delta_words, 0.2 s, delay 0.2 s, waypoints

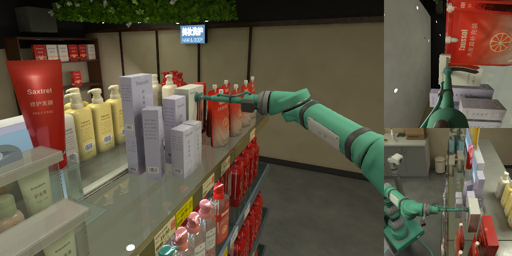R 13 164 856, -89 0 45, 10 98 20, 0. Camera 1652, 0 30 95, 100 1 0

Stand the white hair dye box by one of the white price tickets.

R right 14 up 108 near 1 tipright 1
